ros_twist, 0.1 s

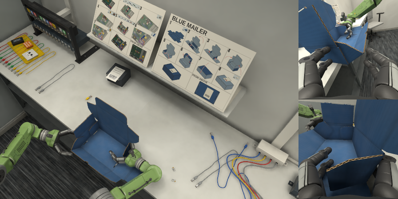R 591 -104 882, 14 98 -17, 99 -13 8, 82, tips 18 -49 147, 18 49 147, -18 49 146, -18 -49 147. L 471 101 900, 33 -91 -25, -92 -25 -31, 88, tips 18 52 147, 18 -53 146, -18 -52 147, -18 52 147. Base. Camera 154 -579 2168, 50 32 -81, 53 -85 0

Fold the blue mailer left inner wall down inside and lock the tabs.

right_twist: {linear: {x: 0.000, y: 0.000, z: 0.000}, angular: {x: 0.00, y: 0.00, z: 0.00}}
right_gripper: {position: 0.067}
right_thumb: {thumb_x: 0.000, thumb_y: 0.000, thumb_z: 0.000}
right_index: {index_x: 0.000, index_y: 0.000, index_z: 0.000}
right_middle: {middle_x: 0.000, middle_y: 0.000, middle_z: 0.000}
right_ring: {ring_x: 0.000, ring_y: 0.000, ring_z: 0.000}
left_twist: {linear: {x: 0.000, y: 0.000, z: 0.000}, angular: {x: 0.00, y: 0.00, z: 0.00}}
left_gripper: {position: 0.088}
left_thumb: {thumb_x: 0.000, thumb_y: 0.000, thumb_z: 0.000}
left_index: {index_x: 0.000, index_y: 0.000, index_z: 0.000}
left_middle: {middle_x: 0.000, middle_y: 0.000, middle_z: 0.000}
left_ring: {ring_x: 0.000, ring_y: 0.000, ring_z: 0.000}
cmd_vel: {linear: {x: 0.000, y: 0.000}, angular: {z: 0.00}}
